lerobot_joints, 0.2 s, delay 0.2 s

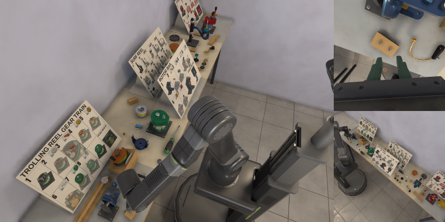R joints -54 32 96 0 52 -153, 372 319 878, 0 0 -100, 45 -89 0, 31. Torso joints 394. Base. Camera 151 523 1822, 24 -59 -77, -92 -38 0
{"j1.pos": -53.9, "j2.pos": 32.3, "j3.pos": 95.8, "j4.pos": 0.3, "j5.pos": 51.7, "j6.pos": -153.0, "grip.pos": 28, "t1.pos": 393.7, "forward.pos": 0.0, "left.pos": 0.0, "turn_left.pos": 0.0}

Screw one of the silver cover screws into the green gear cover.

{"j1.pos": -53.2, "j2.pos": 36.7, "j3.pos": 95.7, "j4.pos": 0.3, "j5.pos": 47.5, "j6.pos": -153.7, "grip.pos": 18, "t1.pos": 393.7, "forward.pos": 0.1, "left.pos": 0.1, "turn_left.pos": 0.0}
